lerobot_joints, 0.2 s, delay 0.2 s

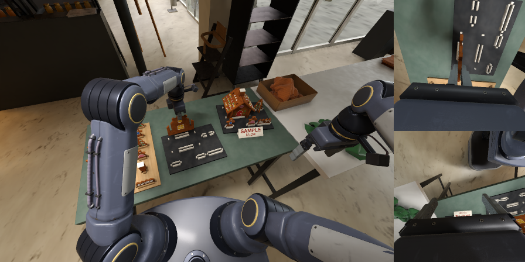R joints 23 -23 -5 114 -20 81 -26, 215 -395 1119, 0 0 -100, 0 100 0, 110. L joints -36 53 -23 70 -1 67 124, 545 19 986, 0 1 -100, -98 -21 0, 7. Torso joints 533. Base. Camera 45 -11 1537, 59 -7 -81, -12 -99 0
{"right_j1.pos": 23.2, "right_j2.pos": -23.3, "right_j3.pos": -4.8, "right_j4.pos": 113.5, "right_j5.pos": -19.8, "right_j6.pos": 80.7, "right_j7.pos": -26.0, "right_grip.pos": 100, "left_j1.pos": -36.4, "left_j2.pos": 52.6, "left_j3.pos": -23.1, "left_j4.pos": 70.1, "left_j5.pos": -1.0, "left_j6.pos": 67.2, "left_j7.pos": 123.5, "left_grip.pos": 7, "t1.pos": 532.6, "forward.pos": 0.0, "left.pos": 0.0, "turn_left.pos": 0.0}

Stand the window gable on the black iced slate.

{"right_j1.pos": 23.2, "right_j2.pos": -23.4, "right_j3.pos": -4.8, "right_j4.pos": 113.5, "right_j5.pos": -19.8, "right_j6.pos": 80.7, "right_j7.pos": -26.1, "right_grip.pos": 100, "left_j1.pos": -35.7, "left_j2.pos": 53.6, "left_j3.pos": -22.7, "left_j4.pos": 71.6, "left_j5.pos": -0.9, "left_j6.pos": 64.4, "left_j7.pos": 122.6, "left_grip.pos": 0, "t1.pos": 532.7, "forward.pos": 0.1, "left.pos": -0.2, "turn_left.pos": 0.0}
